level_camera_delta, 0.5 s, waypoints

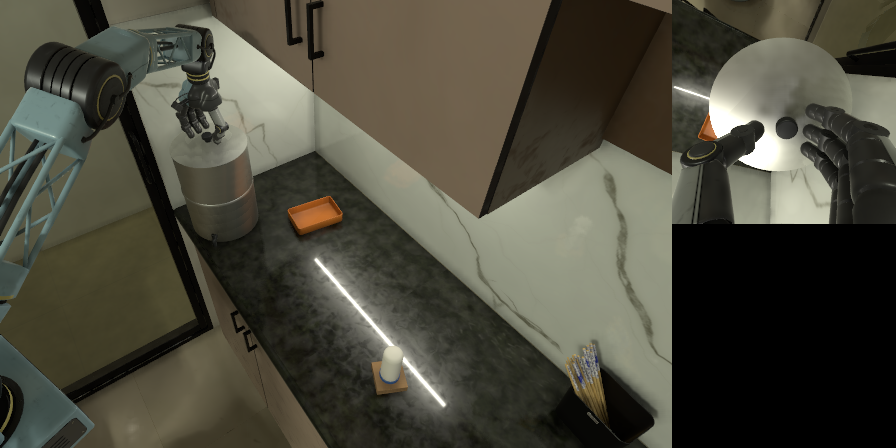R -376 773 1132, -8 100 5, -82 -9 56, 52, tips 0 -39 175, 30 36 178, 0 36 178, -30 36 178. Camera 1141, 1 72 70, 100 -1 0

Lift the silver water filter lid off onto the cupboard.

R499506500501500501467t500517500i500482500m500482500r500482500
